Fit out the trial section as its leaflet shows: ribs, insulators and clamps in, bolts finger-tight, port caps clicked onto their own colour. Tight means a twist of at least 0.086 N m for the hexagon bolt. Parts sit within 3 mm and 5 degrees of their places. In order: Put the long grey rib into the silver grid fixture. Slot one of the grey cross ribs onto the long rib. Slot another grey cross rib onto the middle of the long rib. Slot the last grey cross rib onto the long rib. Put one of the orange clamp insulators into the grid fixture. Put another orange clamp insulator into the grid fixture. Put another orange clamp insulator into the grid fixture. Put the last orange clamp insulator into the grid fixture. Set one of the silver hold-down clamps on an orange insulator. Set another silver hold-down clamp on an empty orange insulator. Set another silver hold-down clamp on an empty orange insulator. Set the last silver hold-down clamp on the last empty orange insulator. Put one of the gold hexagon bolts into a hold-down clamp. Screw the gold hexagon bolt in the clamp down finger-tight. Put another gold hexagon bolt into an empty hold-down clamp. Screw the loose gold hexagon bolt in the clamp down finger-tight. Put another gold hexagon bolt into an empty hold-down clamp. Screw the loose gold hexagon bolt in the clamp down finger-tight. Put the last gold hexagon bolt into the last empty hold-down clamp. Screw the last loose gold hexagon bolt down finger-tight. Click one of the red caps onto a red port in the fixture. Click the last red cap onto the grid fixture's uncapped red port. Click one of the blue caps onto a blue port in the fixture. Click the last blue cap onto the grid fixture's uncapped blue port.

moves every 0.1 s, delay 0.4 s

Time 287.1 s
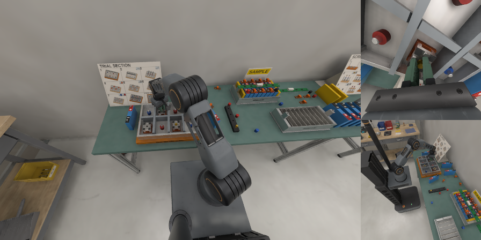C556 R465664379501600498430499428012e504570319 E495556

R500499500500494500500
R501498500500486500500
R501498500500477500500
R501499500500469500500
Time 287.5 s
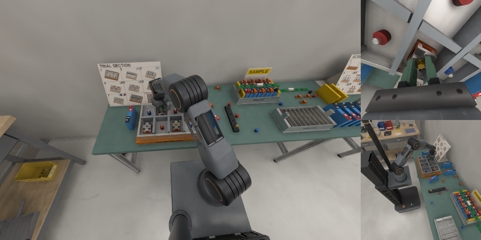C556 R465664379501600498430499428022e504570319 E495556

R500499500499459500500
R500500500499449501500
R500500501499444501500
R500500501500443501500
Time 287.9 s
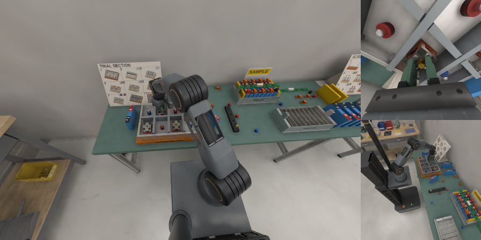C556 R465663379501600498450499413022e504570318 E495556

R500500500500443501500
R500500499499443501500
R500500500499442500500
R500500500499442500500
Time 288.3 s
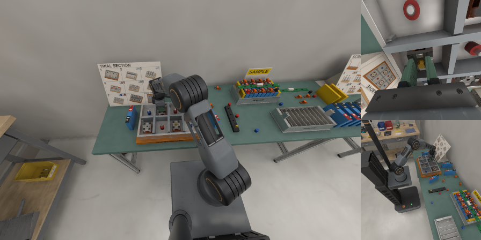C556 R465663379501600498521498402022e504570319 E495556

R500500500499443501500
R500500500499442501500
R501500500500442501500
R500500500500442501500
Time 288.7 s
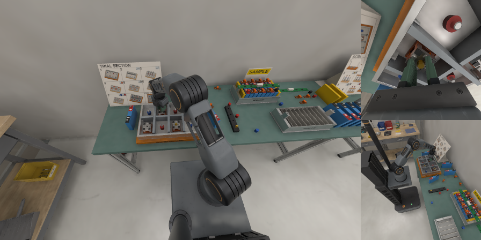C556 R465663379502600498587498450022e504570319 E495556

R500499500499443501500
R500500500499443500500
R500500500499443500500
R500500500499442501500
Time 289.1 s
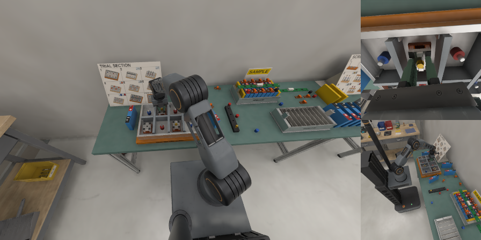C556 R465663379501600498595499531022e504570318 E495556

R500500500499442501500
R501500500500443501500
R500500500500442501500
R500500500499442501500
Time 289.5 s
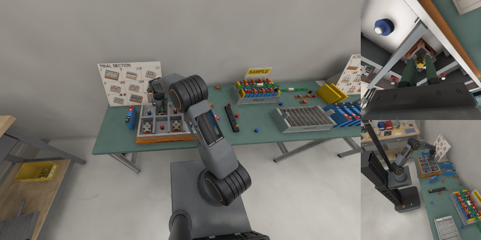C556 R465663379502600498541501591022e504570319 E495556

R500500500499443501500
R500500500500444501500
R500500500500450501500
R500500500500460500500
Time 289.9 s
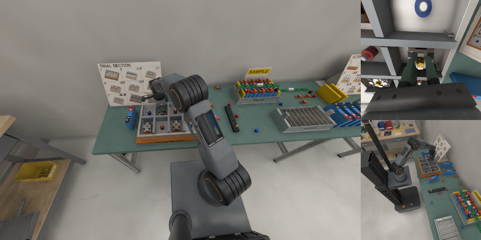C556 R465663379501600498460502591022e504570318 E495556

R500500500500475500500
hold
hold
R500500500500500500478
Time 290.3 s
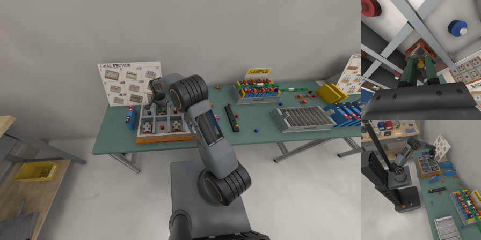C556 R465663379501600498408502539022e504570319 E495556

hold
hold
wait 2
R501499500
R501499500500502500500
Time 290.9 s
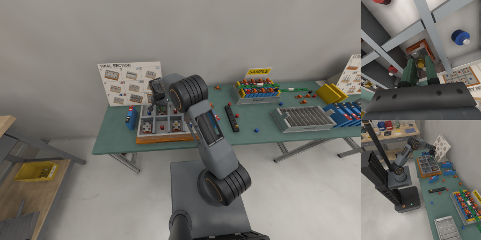C556 R465663379501600498403502524022e504570318 E495556

R501499500500515500500
R501499500500531500500
R501499500500545499500
R501499500500554499500
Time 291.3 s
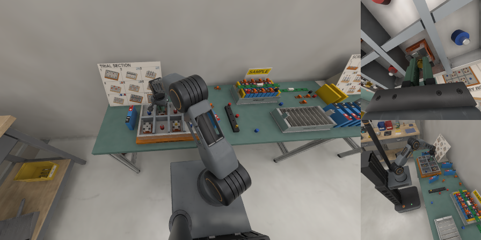C556 R465663379501600498403502524012e504570318 E495556

R500499500501557499500
R500499500501557499500
R500499501501557499500
R500499501500557499500
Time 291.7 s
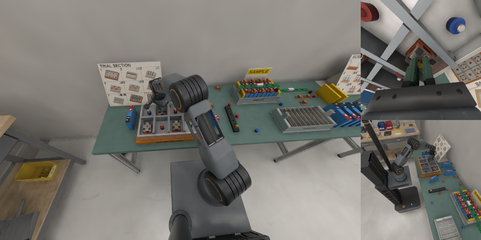C556 R465663379501600498420502560012e504570318 E495556

R500499501501558499500
R500499501501558499500
R500499501501557499500
R500499501501558499500
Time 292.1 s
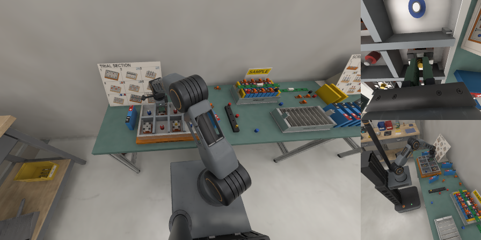C556 R465663379501600498490502599012e504570318 E495556

R500499502501558499500
R501499502501557499500
R501499502501557499500
R501499502502557499500
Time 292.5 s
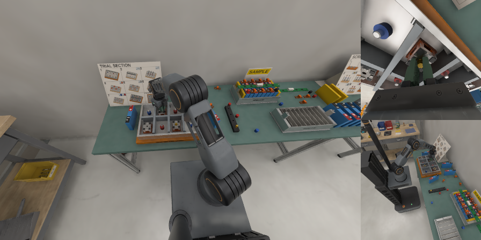C556 R465663379501600498567501574012e504570319 E495556

R501499502502557499500
R501499502501558499500
R501499502501558499500
R501499502501557499500
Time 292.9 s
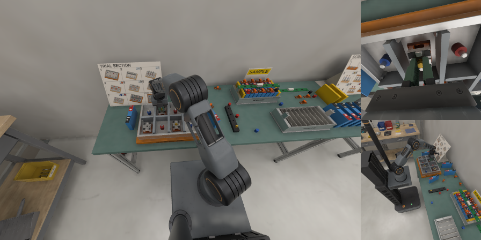C556 R465663379501600497600499500012e504570319 E495556

R501499501501558499500
R502499501501558499500
R502499501501558498500
R502499501501557498500
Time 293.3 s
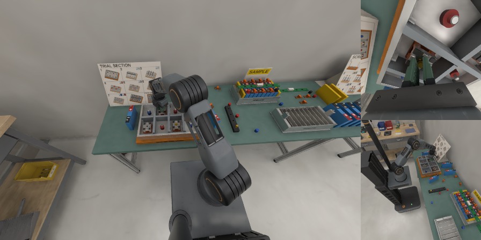C556 R465663379501600497567497426012e504570319 E495556

R502499501501553498500
R502499501501547499500
R502499501501531499500
hold
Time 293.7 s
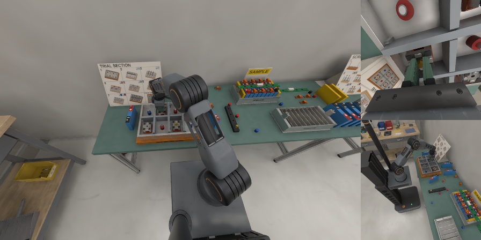C556 R465663379501600498490498401012e504570319 E495556

hold
R502499500500500500500
hold
hold
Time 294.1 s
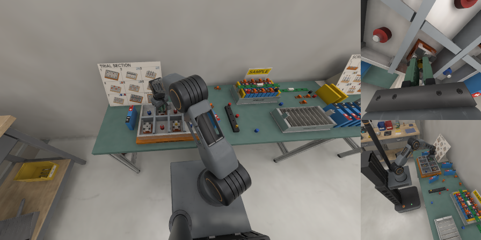C556 R465663379501600498432499427012e504570319 E495556

R501500500500500500500
hold
hold
hold
